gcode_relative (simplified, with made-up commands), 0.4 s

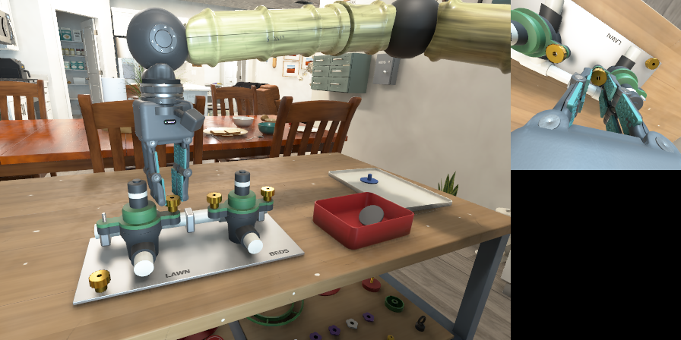R 678 291 918, -1 0 -100, -1 100 0, 25. Camera 221 424 1105, 79 -53 -31, -55 -83 4

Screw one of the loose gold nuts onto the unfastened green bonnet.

G91 G1 X-3.4 Y-8.6 Z0.2 A0.0 B-0.2 C-32.2 S19.2
